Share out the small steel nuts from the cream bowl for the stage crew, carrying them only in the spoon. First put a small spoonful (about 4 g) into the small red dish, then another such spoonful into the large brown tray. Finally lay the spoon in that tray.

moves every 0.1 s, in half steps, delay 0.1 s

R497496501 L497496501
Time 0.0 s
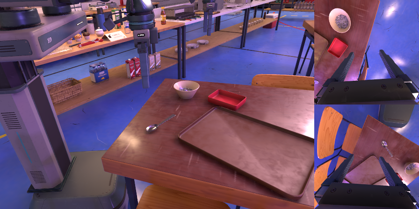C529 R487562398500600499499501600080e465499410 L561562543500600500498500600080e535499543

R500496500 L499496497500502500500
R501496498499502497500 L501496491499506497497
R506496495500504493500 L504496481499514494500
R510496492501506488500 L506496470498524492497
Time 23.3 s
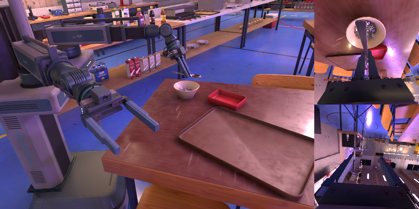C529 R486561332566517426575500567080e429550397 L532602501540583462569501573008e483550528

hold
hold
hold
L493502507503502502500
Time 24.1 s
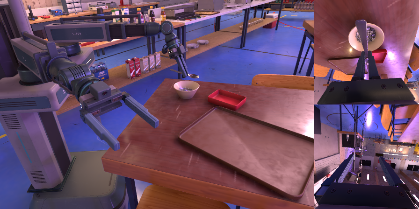C529 R486559332566517427575500567080e429548397 L529604504533589468569501572008e483548528

L464526534526500525500
L470522530528500527500
L473516528527500528500
L477510523527500528500
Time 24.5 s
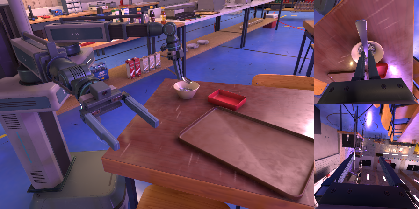C529 R486559332566517427575500567080e429548397 L522610511515598486569500572008e487548524

L480504518527500528500
L484498513525500527500
L486494513525500527500
L490488510527500528500
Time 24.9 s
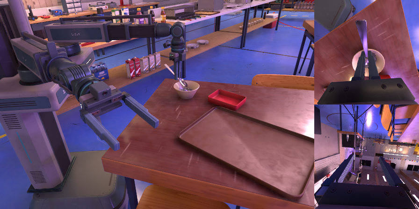C529 R486559332566517427575500567080e429548397 L518611514495600505569500572008e496548518

L493482507526500525500
L495478504525500524500
L496476502521500522500
L499480502515500517500
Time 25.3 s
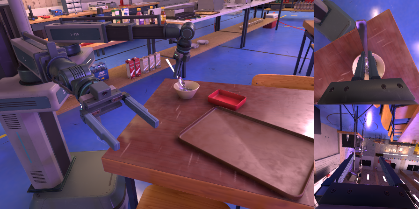C529 R486559332566517427575500567080e429548397 L517607515476594523569500572008e506548509

L499486502509500511500
hold
L497496501
hold
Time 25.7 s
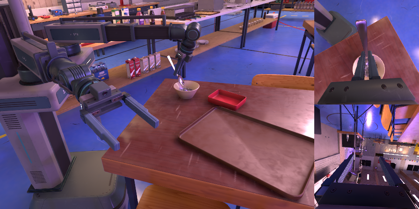C529 R486559332566517427575500567080e429548397 L517605515470591529569500572008e512548504

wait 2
R497506501e500510500 L500508500e501510498
R497522501e500526500 L500522500e501526498
R499534502e500538500 L497534501e500538500
R499532502e500536500 L497534501e498536499
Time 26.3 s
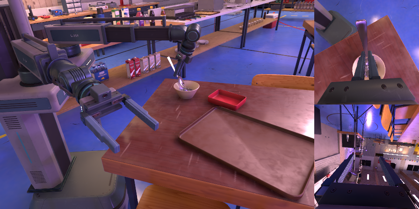C529 R486562332566518427575500567080e429550397 L517608515470591529569500572008e512550504

R499520502e500524500 L499522502e500524500
L499506502
hold
hold
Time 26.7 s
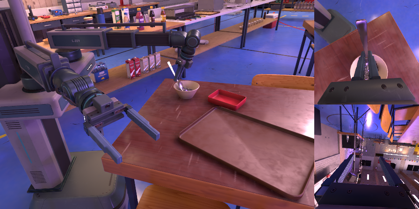C529 R486567332566517427575500567080e429556397 L517613515470591528569500572008e512556504

hold
hold
R496496502 L500498500
L501500498498500499500
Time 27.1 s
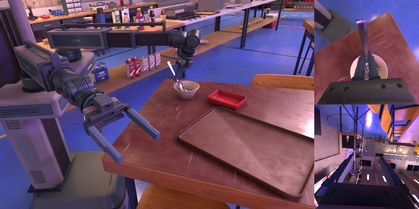C529 R486567332566517427575500567080e429556397 L517613515470591528569500572008e512556504

L503504495495500497500
L507506493492500494500
L510508490490502490500
L510510490487502486500
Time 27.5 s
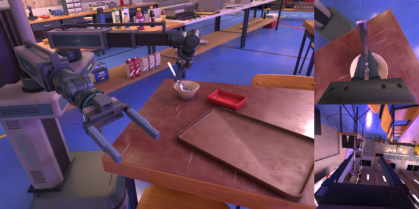C529 R486567332566517427575500567080e429556397 L518614514472593526569501572008e511556505

L508510491487500486500
L508510491487500486500
L507510493486500485500
L506508495486500485500
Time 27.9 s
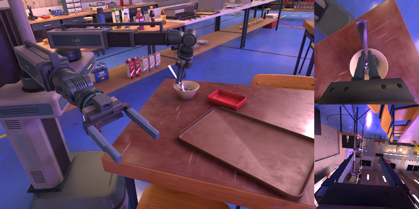C529 R486567332566518427575500567080e429555397 L520616512481597517570501572008e508555508

L504506498487500486500
L504504498487500486500
L502504497487500486500
L502502497486500485500
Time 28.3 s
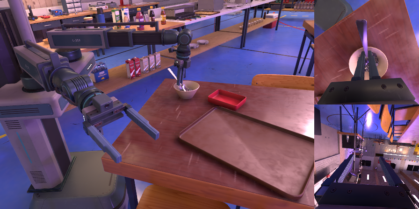C529 R486567332566518427575500567080e429555397 L521618511491599508570501572008e503555512

L501500498486500488500
L500500500490500490500
L500498500492500490500
L498498499491500489500
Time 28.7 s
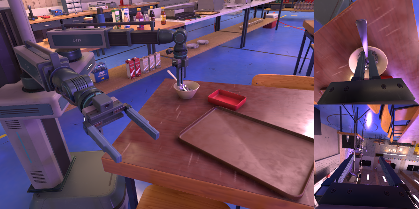C529 R486567332566518427575500567080e429555397 L522618511500600499570501572008e498555516

L500496500490500490500
L500496500490500490500
L500496500490500490500
L500494500491500489500
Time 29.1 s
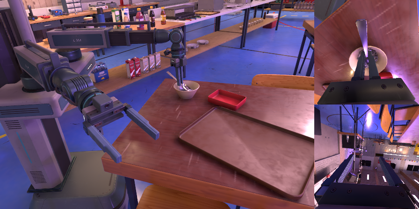C529 R486567332566518427575500567080e429555397 L522618510507599492570501572008e493555520

L500494500492500490500
L500494500491500492500
L500492500490500490500
L499492502491500489500
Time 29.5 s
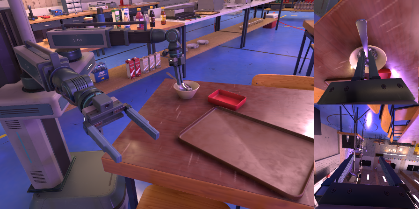C529 R486567332566518427575500567080e429555397 L523617510514598486570501572008e489555523

L496490502489500488500
L496486502487500486500
L495484504486500485500
L493482507486500485500
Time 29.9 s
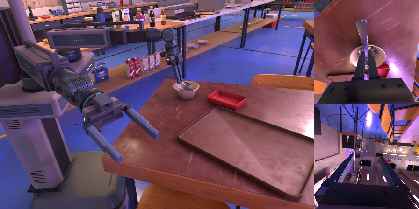C529 R486567332566518427575500567080e429555397 L522615510522595478570500572008e484555527

L490480508484500484500
L490478508484500484500
L492478509486500485500
L493480507487500486500
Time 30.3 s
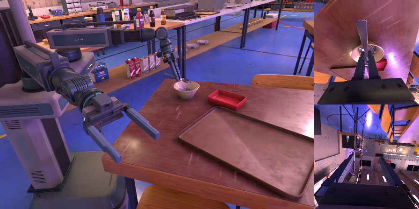C529 R486567332566517427575500567080e429555397 L521611511533589468570500572008e476555534

L494484505492500490500
L495490504495500494500
hold
hold
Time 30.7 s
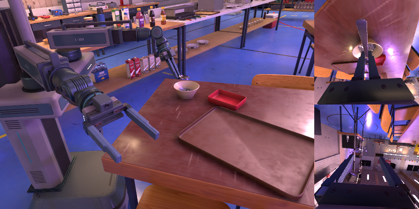C529 R486567332566517427575500567080e429555397 L520608512539584462570500572008e471555537

hold
hold
hold
R499492502 L499492502
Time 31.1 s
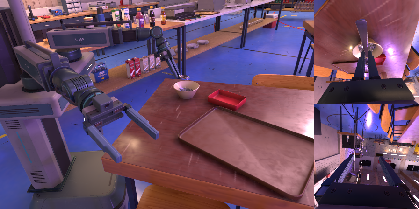C529 R486567332566518427575500567080e429555397 L520608513539584462570500572008e471555537

R499480502e500484500 L499480502e499484502
R499464502e500468500 L497464501e500468500
R497456501e500460500 L497456501e500460500
R497458501e500462500 L500460500e500462500
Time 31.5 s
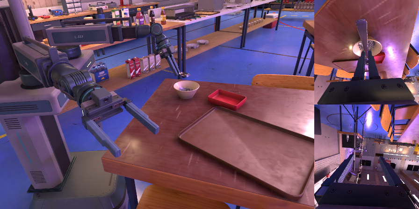C529 R486562332566517427575500567080e429552397 L520603513539584462570500572008e470552537

R499474502e500478500 L500474500e502478501
hold
hold
hold
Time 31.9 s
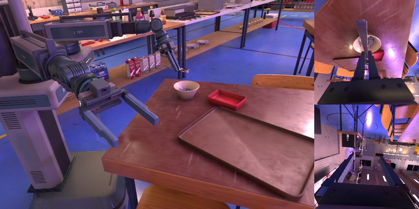C529 R486558332566518427575500567080e429546397 L520599512539584462570500572008e471546537

hold
L498500503502500501500
L495504504503500502500
L495510504507500507500
L494514505509500511500
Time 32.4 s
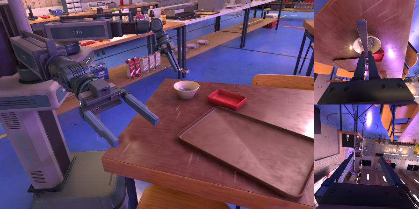C529 R486558332566517427575500567080e429547397 L520600513538585463570500572008e471547537

L493516507513500514500
L493518507514500515500
L493516507514500515500
L493514507514500515500
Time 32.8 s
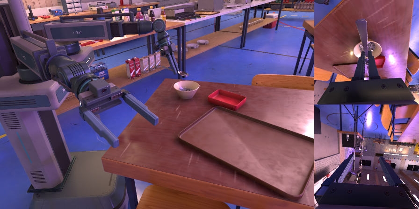C529 R486558332566517427575500567080e429547397 L518604514530591471570500572008e475547534

L493514507514500515500
L493512507514500515500
L494510505514500515500
L494508505514500515500
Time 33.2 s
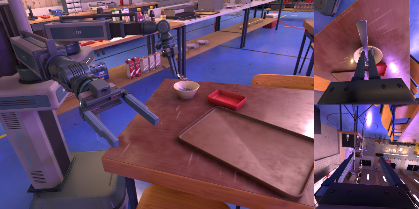C529 R486558332566517427575500567080e429547397 L517607515520596480570500572008e480547530

L494506505514500515500
L494504505514500515500
L495504504514500515500
L495502504514500515500
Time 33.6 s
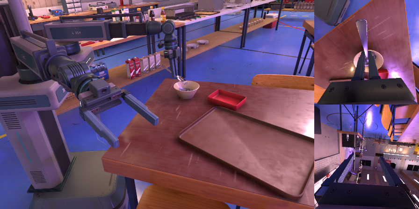C529 R486558332566517427575500567080e429547397 L516609516509599491570500572008e486547526

L495500504513500516500
L497498505513500516500
L498496503514500515500
L496494502514500515500
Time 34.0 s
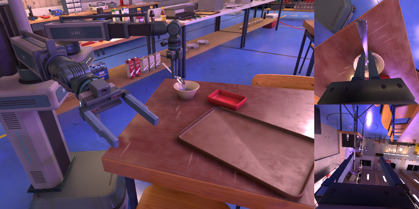C529 R486558332566517427575500567080e429547397 L516609517497600501570501572008e493547521

L496492502514500515500
L498490503514500515500
L498490503514500515500
L497490501511500512500
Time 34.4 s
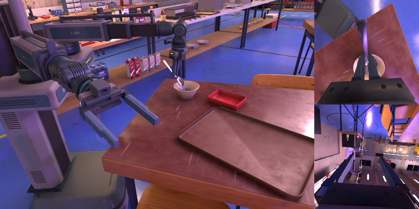C529 R486558332566517427575500567080e429547397 L515608517486598512570501572008e499547515

L497492501509500508500
L499494502505500506500
hold
L499498502
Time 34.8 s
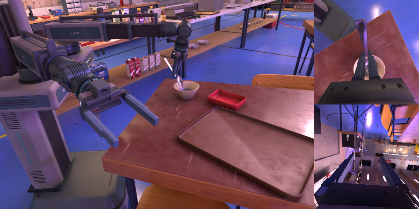C529 R486558332566517427575500567080e429547397 L515607517479596518570501572008e504547512

hold
hold
L501492498507500505500
L503486495512500511500
L507484490513500514500
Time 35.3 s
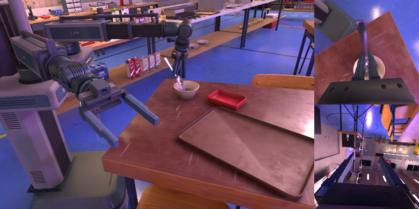C529 R486558332566517427575500567080e429547397 L515607517478595520570501572008e505547511

L507484493513500514500
R497496501 L504488498
L500494500
hold
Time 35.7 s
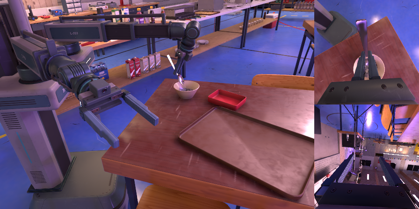C529 R486558332566517427575500567080e429547397 L517604516470591528569501572008e512547505

L497498501500500500500
R499498502
R499508502e500512500 L499508502e501512498
R499524502e500528500 L499524502e500528500
R499536502e500540500 L499538502e500540500
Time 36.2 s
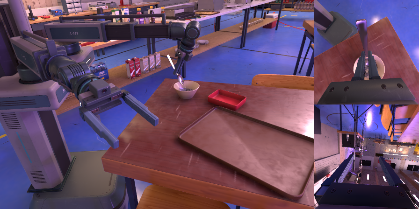C529 R486559332566518427575500567080e429547397 L517605516470591528569501572008e512547505

R499536502e500540500 L499538502e500540500
R497524501e500528500 L499526502e500528500
R497508501 Le500512500
L497498501
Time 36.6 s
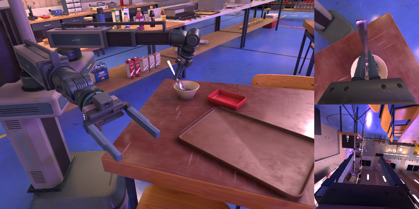C529 R486566332566517427575500567080e429555397 L517612516470591528569501572008e512555505

hold
hold
hold
L500498500
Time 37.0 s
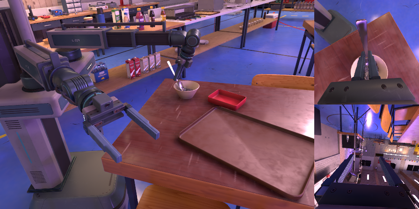C529 R486566332566517427575500567080e429555397 L517612516470591528569501572008e512555505

L501500498498500499500
L505502496495500497500
L507504493495500494500
L508506491493500493500
